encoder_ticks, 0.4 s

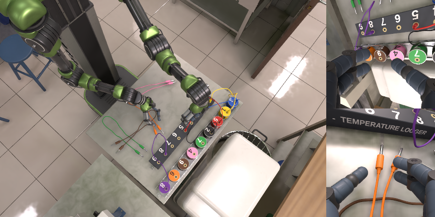R joints -21 -7 104 14 -49 80, 574 -89 40, 79 -23 -57, -3 -94 33, 36, tips 0 -27 146, 12 26 147, -12 26 146. L joints -18 60 54 -14 -105 -93, 746 -30 286, 0 -47 -88, 32 84 -45, 29, tips 0 24 145, 12 -23 147, -12 -22 146. Torso joints 623. Base. Camera 855 -362 1369, -21 26 -94, 76 65 1
1814,1964,3236,2204,1487,2960,36,0,-27,146,12,26,147,-12,26,146,1847,2734,2658,1890,850,995,29,0,24,145,12,-23,147,-12,-22,146,623,0,0,2048

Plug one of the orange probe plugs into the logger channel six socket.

1841,1985,3210,2259,1475,2894,25,0,-21,146,12,21,147,-12,21,146,1847,2734,2658,1890,851,995,30,0,24,145,12,-23,147,-12,-23,147,623,0,0,2048
